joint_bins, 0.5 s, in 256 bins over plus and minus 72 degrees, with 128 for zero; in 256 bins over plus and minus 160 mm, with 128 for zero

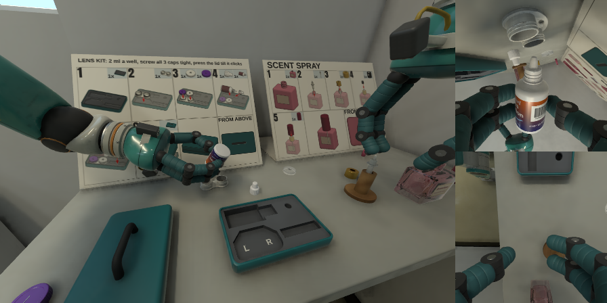R joints 102 100 -87 142 96 -75 60, 313 -289 131, -1 0 -100, 100 6 -1, 32, tips 0 -25 145, 12 24 147, -12 24 147. L joints 110 40 -130 90 -127 -46 99, 451 -60 77, -13 -95 -28, 92 -22 32, 26, tips 0 22 145, 12 -21 146, -12 -21 146. Torso joints 445. Base. Head -14 26. Camera 194 -23 216, 87 -22 -44, -25 -97 0

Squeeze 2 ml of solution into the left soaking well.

128 128 128 128 128 128 128 65 128 128 128 128 128 128 128 128 128 124 125 130 119 125 125 161 23 128 128 128 128 128 128 128 128 128 127 128 128 128 128 128
